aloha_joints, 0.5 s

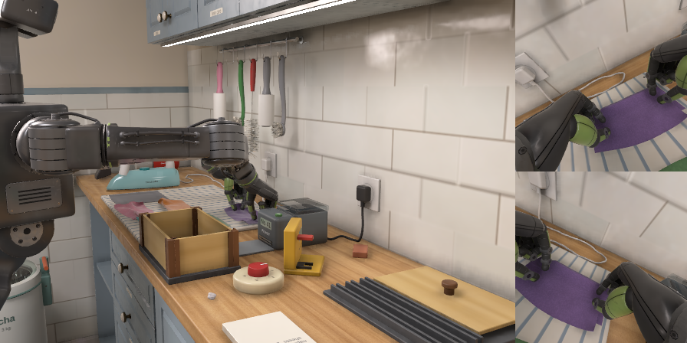R joints 90 30 -104 81 -124 52 -92, 641 -117 30, 7 26 -96, 96 -27 0, 0, tips 16 35 124, 16 57 125, 6 44 74, -10 40 66, -21 39 60. L joints 73 12 -68 53 64 -54 26, 670 11 30, -8 -25 -96, -96 28 1, 3, tips 15 -33 125, 16 -58 126, 6 -44 75, -10 -40 66, -21 -39 60. Torso joints 435. Base. Camera -303 -1184 406, 65 74 -17, 75 -66 -1
[1.266, 0.203, -1.186, 0.918, 1.124, -0.945, 0.457, 0.03, 0.015, -0.033, 0.125, 0.016, -0.058, 0.126, 0.006, -0.044, 0.075, -0.010, -0.040, 0.066, -0.021, -0.039, 0.060, 1.563, 0.522, -1.820, 1.410, -2.168, 0.902, -1.600, 0.00, 0.016, 0.035, 0.124, 0.016, 0.057, 0.125, 0.006, 0.044, 0.074, -0.010, 0.040, 0.066, -0.021, 0.039, 0.060, 0.435, 0.000, 0.000, 0.000]

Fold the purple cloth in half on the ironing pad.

[1.264, 0.200, -1.186, 0.911, 1.121, -0.937, 0.454, 0.01, 0.015, -0.038, 0.124, 0.016, -0.058, 0.125, 0.006, -0.043, 0.075, -0.010, -0.040, 0.067, -0.021, -0.039, 0.060, 1.560, 0.519, -1.820, 1.401, -2.169, 0.898, -1.603, 0.00, 0.016, 0.046, 0.122, 0.017, 0.048, 0.122, 0.006, 0.044, 0.068, -0.010, 0.040, 0.060, -0.020, 0.040, 0.055, 0.435, 0.000, 0.000, 0.000]
